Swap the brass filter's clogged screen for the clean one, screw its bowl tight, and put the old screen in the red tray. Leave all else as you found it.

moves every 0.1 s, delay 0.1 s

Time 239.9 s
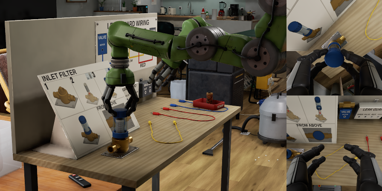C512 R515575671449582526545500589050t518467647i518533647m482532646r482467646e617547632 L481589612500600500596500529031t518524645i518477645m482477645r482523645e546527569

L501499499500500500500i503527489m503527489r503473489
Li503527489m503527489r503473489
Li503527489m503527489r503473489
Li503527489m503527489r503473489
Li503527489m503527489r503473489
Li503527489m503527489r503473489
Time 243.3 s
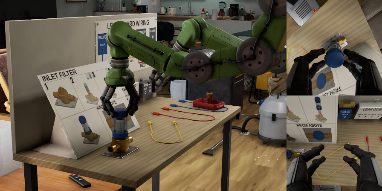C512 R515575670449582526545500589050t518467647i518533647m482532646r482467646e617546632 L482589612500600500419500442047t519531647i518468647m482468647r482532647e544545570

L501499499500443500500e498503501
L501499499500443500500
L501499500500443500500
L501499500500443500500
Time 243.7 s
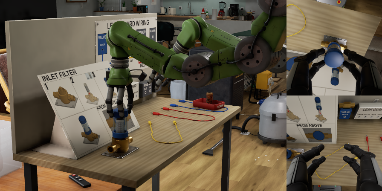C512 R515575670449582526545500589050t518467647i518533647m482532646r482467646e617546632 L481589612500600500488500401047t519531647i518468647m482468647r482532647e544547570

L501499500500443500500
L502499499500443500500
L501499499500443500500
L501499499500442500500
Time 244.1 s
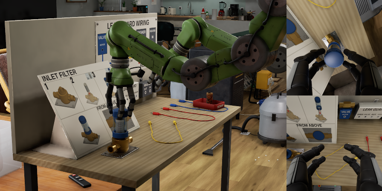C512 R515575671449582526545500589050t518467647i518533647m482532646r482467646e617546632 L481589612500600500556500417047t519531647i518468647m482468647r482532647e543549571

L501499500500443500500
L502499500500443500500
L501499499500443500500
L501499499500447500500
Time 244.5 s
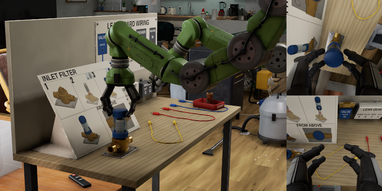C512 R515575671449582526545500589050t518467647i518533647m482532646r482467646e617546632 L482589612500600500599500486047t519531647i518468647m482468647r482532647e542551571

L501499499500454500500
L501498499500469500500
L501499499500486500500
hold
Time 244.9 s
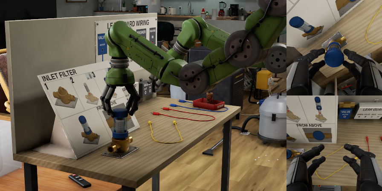C512 R515575671449582526545500589050t518467647i518533647m482532646r482467646e617546632 L481589612500600500591500542047t519531647i518468647m482468647r482532647e542553572

hold
Li500501500m500501500r500499500
Lt500494500i500506500m500506500r500494500
Lt500488500i500512500m500512500r500488500
Lt500496499i500506499m500506499r500494499
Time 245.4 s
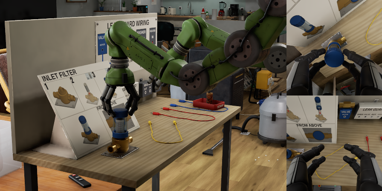C512 R515575671449582526545500589050t518467647i518533647m482532646r482467646e617546632 L481589612500600500591500542036t519526647i518474647m482474647r482526647e542553572

Lt500490497i500515495m500515495r500485495
Lt500483493i500526489m500525490r500475490
Lt500485495i500522492m500521493r500479493
L502498500500510501500m500519493r500480493
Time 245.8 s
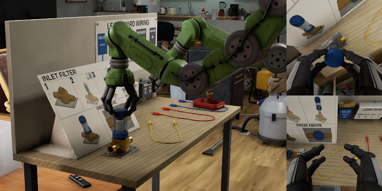C512 R515575671449582526545500589050t518467647i518533647m482532646r482467646e617546632 L481589612500600500591500542032t519524646i518476646m482477646r482523646e542553572

L502498500500525501500
L502498500500541500500
L502498500500551500500
L502498500501555500500t499484494i500525490m500522491r500477491
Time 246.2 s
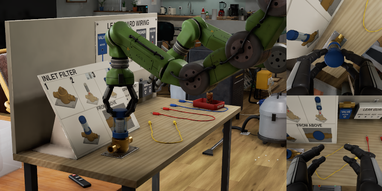C512 R515575670449582526545500589050t518467647i518533647m482532646r482467646e617546632 L481589612500600500600500491032t519524646i518476646m482477646r482523646e542552572

L502498500501557500500t499482493i500528489m500525490r500474489
L502498500500557500500t499480492i500531487m500528488r500471488
L502498500500557500500
L502498500500557500500
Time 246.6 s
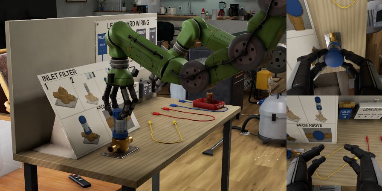C512 R515575670449582526545500589050t518467647i518533647m482532646r482467646e617546632 L481589612500600500569500428031t519523645i518476646m482477645r482523645e543551571

L502498500500558500500
L502498500500558500500
L502498499500557500500
L502498499500557500500
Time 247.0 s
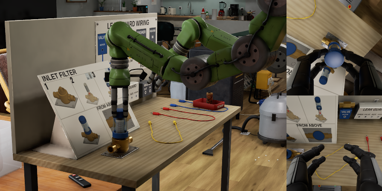C512 R515575671449582526545500589050t518467647i518533647m482532646r482467646e617546632 L481589612500600500483500401031t519523645i518476646m482477645r482523645e543548571

L502498499500557500500
L502498499500557500500
L502498499500557500500
L502498499500557500500
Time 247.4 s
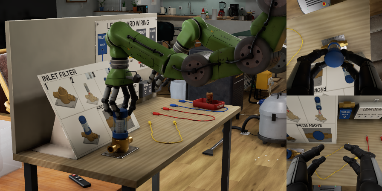C512 R515575671449582526545500589050t518467647i518533647m482532646r482467646e617546632 L481589612500600500416500446031t519523645i518476646m482477645r482523645e544545570

L502498499500557500500
L502498499500557500500
L502498499500557500500
L502498499500557500500
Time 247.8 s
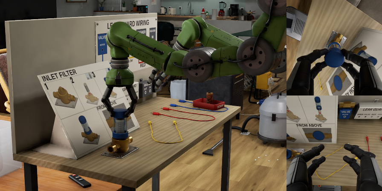C512 R515575671449582526545500589050t518467647i518533647m482532646r482467646e617546632 L481589612500600500401500515031t519523646i518476646m482478645r482523645e544543570

L502498499500557500500
L501498499500557500500
L501498499500558500500
L501498499500557500500
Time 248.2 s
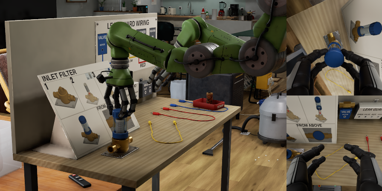C512 R515575670449582526545500589050t518467647i518533647m482532646r482467646e617546632 L481589612500600500444500583031t519523645i518476646m482478645r482523645e545539570

L501498499500557500500
L501498499500557500500
L501498499500557500500
L501498499500557500500
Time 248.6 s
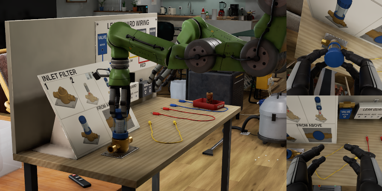C512 R515575671449582526545500589050t518467647i518533647m482532646r482467646e617546632 L481589612500600500523500597031t519523645i518476646m482478645r482523645e545536569

L501498499500557500500
L501498500500553500500
L501498500500546500500
L502498500501532500500
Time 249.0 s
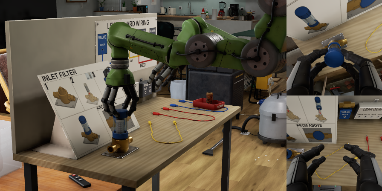C512 R515575670449582526545500589050t518467647i518533647m482532646r482467646e617546632 L481589612500600499585500552031t519523645i518476646m482478645r482523645e546532569

Re499501501 L502498500501515500500e500489500
hold
Lt499483494i501526490m501523491r501476491
Lt499482494i501528489m501525490r501474490
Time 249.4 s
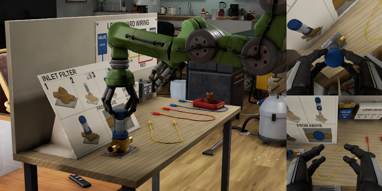C512 R515575670449582526545500589050t518467647i518533647m482532646r482467646e617546632 L481589612500600500594500534031t519523646i518476646m482477646r482523645e546529569

L502498500500499500500t500491497i500514496m500513496r500487496
Lt500500499i500501500m500501500r500499500
L502498500500498500500t500501500i500499500m500499500r500501500
Lt500501500i500499500m500499500r500501500
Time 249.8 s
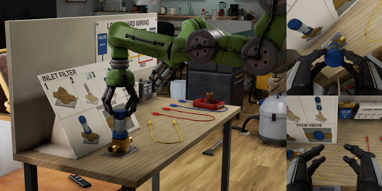C512 R515575670449582526545500589050t518467647i518533647m482532646r482467646e617546632 L481589612500600500594500535034t519525646i518475646m482476646r482524646e546529569

Lt500502500i500499500m500499500r500502500
L501499499500498500500t500503500i500498500m500498500r500503500
L501499499500488500500t500505501i500495500m500495500r500506500
L501499499500474500500i500495500m500494500
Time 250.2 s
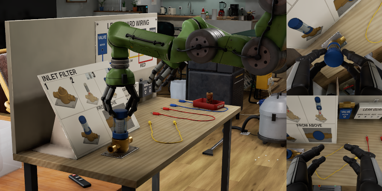C512 R515575671449582526545500589050t518467647i518533647m482532646r482467646e617546632 L482589612500600500591500542041t519528646i518471647m482472646r482528646e546529569

L501499500500460500500i500497500m500496500
L501499500500450500500t499501500
L501499500499445500500t499501500
L501500499499443500500
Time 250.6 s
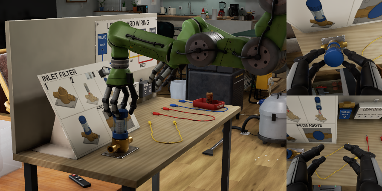C512 R515575671449582526545500589050t518467647i518533647m482532646r482467646e617546632 L482589612500600500554500584046t519531647i518468647m482468646r482531646e546531569

L501499499500443501500
L501499499500443501500
L501499500500443500500
L501499500500444500500
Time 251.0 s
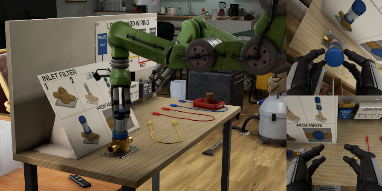C512 R515575671449582526545500589050t518467647i518533647m482532646r482467646e617546632 L481589612500600500475500597047t518531647i518468647m482468646r482531646e546536569

L501500499500443500500
L501500499500443500500
L501499500500443500500
L501499500500443500500
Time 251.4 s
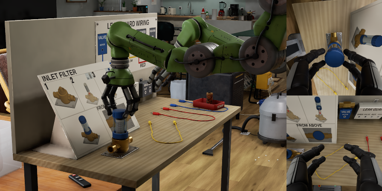C512 R515575671449582526545500589050t518467647i518533647m482532646r482467646e617546632 L481589612500600500412500547047t518531647i518468647m482468646r482531646e545539570

L501499499500443500500
L501499499500443500500
L501499500500444500500
L501500500500444500500
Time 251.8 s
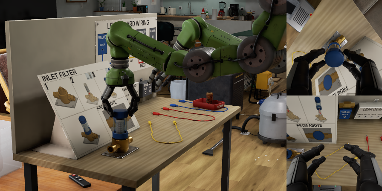C512 R515575671449582526545500589050t518467647i518533647m482532646r482467646e617546632 L481589612500600500406500467047t518531647i518468647m482468646r482531646e544543570

L501499499500443500500
L501499499500443500500
L502499499500444500500
L501499500500444500500
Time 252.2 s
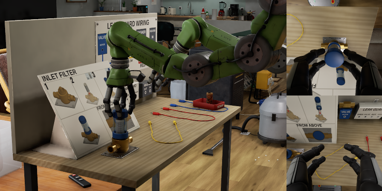C512 R515575671449582526545500589050t518467647i518533647m482532646r482467646e617546632 L482589612500600500460500408047t518531647i518468647m482468646r482531646e544546570

L501499500500443500500
L501500499500443500500
L501499499500443500500
L501499499500444500500
